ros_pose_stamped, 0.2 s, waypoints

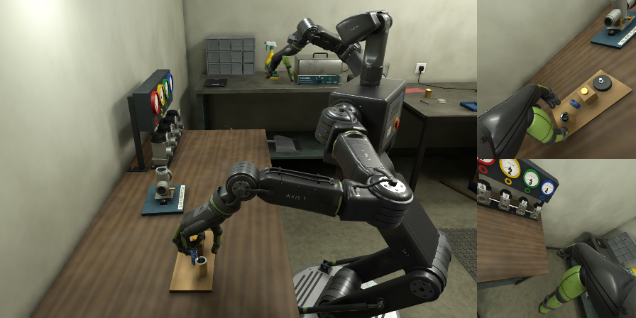R 435 -174 302, 0 0 -100, 100 0 0, 96, tips 15 -12 123, 21 106 124, 4 106 125, -13 107 122, -28 104 102. L 181 658 90, -1 -1 -100, -87 -49 1, 47, tips 15 -16 124, 24 -78 125, 6 -78 125, -10 -40 66, -22 -39 60. Base. Camera -254 1115 631, 52 -73 -44, -82 -57 -1
right_pose: {position: {x: 0.4354, y: -0.1739, z: 0.3019}, orientation: {x: -0.707, y: -0.707, z: 0.000, w: 0.000}}
right_gripper: {position: 0.0960}
right_thumb: {thumb_x: 0.0149, thumb_y: -0.0120, thumb_z: 0.1231}
right_index: {index_x: 0.0211, index_y: 0.1056, index_z: 0.1242}
right_middle: {middle_x: 0.0039, middle_y: 0.1063, middle_z: 0.1253}
right_ring: {ring_x: -0.0125, ring_y: 0.1067, ring_z: 0.1216}
right_little: {little_x: -0.0281, little_y: 0.1043, little_z: 0.1022}
left_pose: {position: {x: 0.1808, y: 0.6584, z: 0.0903}, orientation: {x: 0.864, y: -0.504, z: -0.002, w: 0.005}}
left_gripper: {position: 0.0471}
left_thumb: {thumb_x: 0.0153, thumb_y: -0.0157, thumb_z: 0.1240}
left_index: {index_x: 0.0236, index_y: -0.0775, index_z: 0.1253}
left_middle: {middle_x: 0.0061, middle_y: -0.0779, middle_z: 0.1255}
left_ring: {ring_x: -0.0098, ring_y: -0.0400, ring_z: 0.0660}
left_little: {little_x: -0.0216, little_y: -0.0389, little_z: 0.0599}
base: {forward: 0.0000, left: 0.0000, turn_left: 0.000}

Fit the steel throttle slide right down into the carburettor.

right_pose: {position: {x: 0.4353, y: -0.1737, z: 0.3019}, orientation: {x: -0.707, y: -0.707, z: 0.000, w: 0.001}}
left_pose: {position: {x: 0.1813, y: 0.6588, z: 0.0751}, orientation: {x: 0.864, y: -0.504, z: -0.002, w: 0.005}}
left_gripper: {position: 0.0373}
left_thumb: {thumb_x: 0.0153, thumb_y: -0.0207, thumb_z: 0.1240}
left_index: {index_x: 0.0236, index_y: -0.0725, index_z: 0.1253}
left_middle: {middle_x: 0.0061, middle_y: -0.0729, middle_z: 0.1255}
left_ring: {ring_x: -0.0094, ring_y: -0.0401, ring_z: 0.0661}
left_little: {little_x: -0.0212, little_y: -0.0392, little_z: 0.0603}
base: {forward: 0.0000, left: -0.0001, turn_left: 0.000}
